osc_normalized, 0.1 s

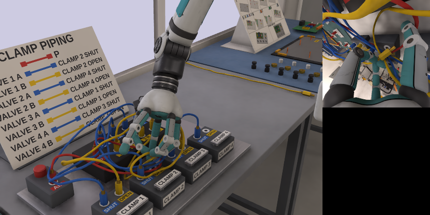R 456 334 95, -21 58 -79, -94 -34 0, 0, tips 0 -8 134, 88 -29 146, 5 6 132, -6 7 133, -89 -29 145. Base. Camera -1 843 558, 57 -69 -45, -77 -64 -1

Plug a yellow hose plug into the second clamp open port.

[0.008, -0.017, 0.002, 0.000, 0.000, 0.000, 1.00, 0.000, 0.007, -0.007, 0.000, 0.000, 0.000, -0.006, -0.006, -0.004, 0.003, -0.006, -0.003, 0.000, 0.000, 0.000, 0.000, 0.000, 0.000]
